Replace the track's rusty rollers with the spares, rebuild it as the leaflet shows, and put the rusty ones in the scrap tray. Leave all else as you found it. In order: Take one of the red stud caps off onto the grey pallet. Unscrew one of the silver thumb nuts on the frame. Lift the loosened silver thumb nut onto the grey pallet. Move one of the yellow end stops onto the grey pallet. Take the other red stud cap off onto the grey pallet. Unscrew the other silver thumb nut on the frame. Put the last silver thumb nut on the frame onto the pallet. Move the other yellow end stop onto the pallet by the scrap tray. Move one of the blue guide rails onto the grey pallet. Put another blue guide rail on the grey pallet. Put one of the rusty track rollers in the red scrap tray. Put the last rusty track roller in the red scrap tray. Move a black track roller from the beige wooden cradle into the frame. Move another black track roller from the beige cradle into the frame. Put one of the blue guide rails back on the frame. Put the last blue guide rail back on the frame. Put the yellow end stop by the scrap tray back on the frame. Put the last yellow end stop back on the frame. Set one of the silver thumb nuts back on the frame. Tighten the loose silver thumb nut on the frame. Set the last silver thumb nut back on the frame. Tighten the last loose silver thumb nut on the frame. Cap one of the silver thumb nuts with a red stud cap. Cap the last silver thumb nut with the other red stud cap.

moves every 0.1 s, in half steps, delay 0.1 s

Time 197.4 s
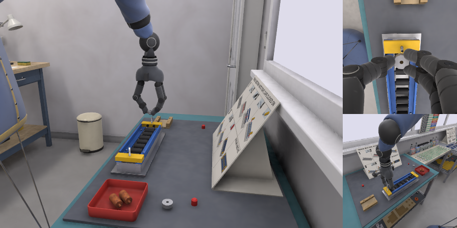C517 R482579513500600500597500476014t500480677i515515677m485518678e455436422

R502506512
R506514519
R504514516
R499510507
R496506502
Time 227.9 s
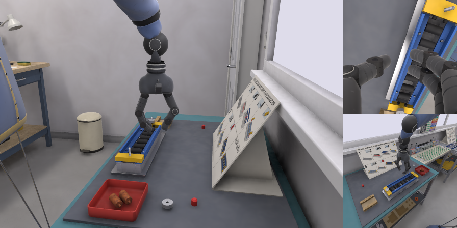C517 R491579462501600500401501485031t500473677i515527678m485526678e453449369

R509496413500422500500
R510496410497422499500
R508498411497424499500
R508498411499426498500e461492449
R510498410500426500500e459492450
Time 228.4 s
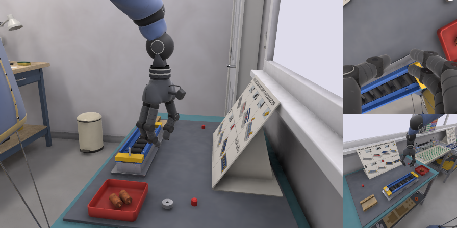C517 R494579437500600500438500422031t500473677i515527678m485526678e442446352

R511500407500424500500e462496452
R511508403497424499500
R510518406497428499500e471522447
R510534410499430498500e482564430
R508548423499438498500e493592424
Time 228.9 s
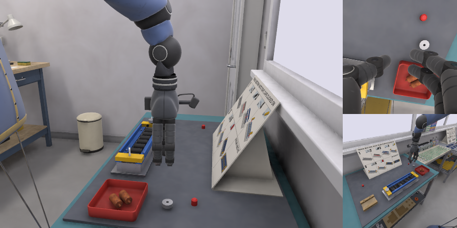C517 R498581411500600500504500400031t500473677i515527678m485526678e432446338

R504560445497452499500e506598440
R501558472497464499500e510584460
R501538493499478498500e510556481
R498520501499488498500e508536489
R497506504e504518495
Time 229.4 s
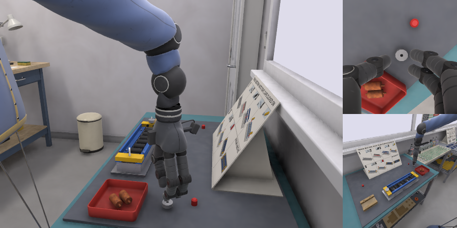C517 R500596397500600500544500410031t500473677i515527678m485526678e432467324

Re504512498
R498496501500500500500
hold
hold
R496512502e507526496
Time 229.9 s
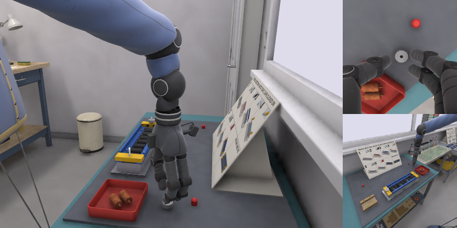C517 R500597397500600500547500411031t500473677i515527678m485526678e432469323

R496526502498500501500e510546490
R497530499e512544493
R498522501e507524496
R496514502
R496508502
